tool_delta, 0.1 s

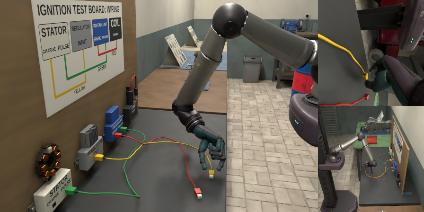R 172 489 824, -13 67 -73, 99 0 -17, 16, tips 15 25 125, 15 68 125, 7 43 74, -10 40 66, -21 39 60. Base. Camera 515, 0 32 95, 100 0 0

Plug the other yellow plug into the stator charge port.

R508500510500500500499t500502499i499500500m500500499r500500500l500500500 B500500500
